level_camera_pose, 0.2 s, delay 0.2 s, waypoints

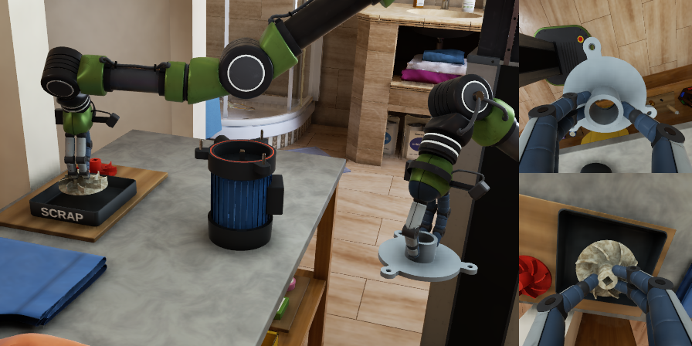R -360 494 1180, 1 100 -2, 2 -2 -100, 17, tips 0 -17 145, 12 17 145, -12 18 146. L 279 464 847, 0 100 0, -61 0 -79, 37, tips 0 27 144, 12 -28 146, -12 -28 147. Base. Camera 588, 1 38 92, 100 -4 0
R410624545501600498502498400017t500500500i500500500m500500500 L570616462500600500439500421037t500500500i500500500m500500500 B500500500

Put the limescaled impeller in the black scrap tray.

R410634545500600497502497400003t500522491i500481492m500479490 L570616462500600500439500421023t500472489i500527490m500527490
